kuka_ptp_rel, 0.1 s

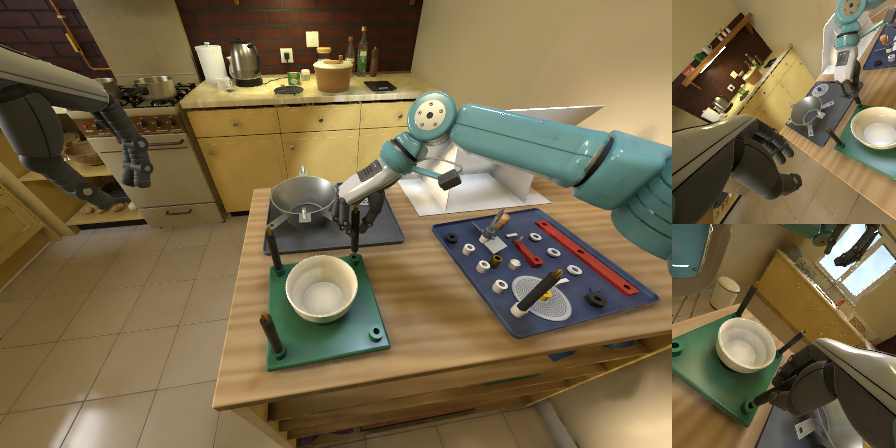R joints 105 25 -90 81 122 -66 -50, 518 -26 982, -1 3 -100, -17 98 3, 7, tips 15 36 124, 23 57 125, 7 59 125. L joints 133 65 -72 131 100 -98 60, 383 238 1162, 0 1 -100, -99 14 0, 25, tips 15 -27 124, 23 -66 126, 6 -67 125. Torso joints 240. Base. Camera 179 3 1300, 74 2 -67, 3 -100 0

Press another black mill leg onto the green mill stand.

R: GRIP(0.0)
L: GRIP(25.2)
